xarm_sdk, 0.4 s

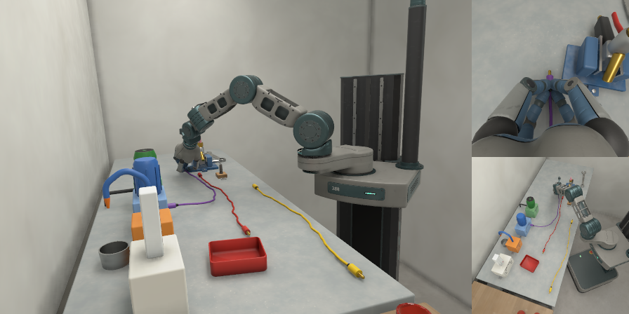R 181 -706 38, -31 -60 -73, -39 78 -48, 5, tips 0 -9 159, 10 0 159, 0 15 157, -16 0 156. Base. Camera 1235 365 391, -79 -58 -21, -58 81 -6
arm.set_servo_cartesian([181.0, -705.7, 38.4, -146.7, -28.9, -171.0])
arm.set_gripper_position(29)
arm.move_thumb(0.0, -9.2, 158.8)
arm.move_index(10.2, 0.0, 159.1)
arm.move_middle(0.0, 15.2, 156.7)
arm.move_ring(-15.5, 0.0, 156.3)
base.move(0.0, 0.0, 0.0)

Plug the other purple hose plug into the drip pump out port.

arm.set_servo_cartesian([187.6, -696.0, 73.2, -146.7, -28.9, -165.2])
arm.set_gripper_position(0)
arm.move_thumb(0.0, -1.2, 154.9)
arm.move_index(-1.0, 0.0, 153.6)
arm.move_middle(0.0, 9.5, 153.8)
arm.move_ring(-10.0, 0.0, 153.6)
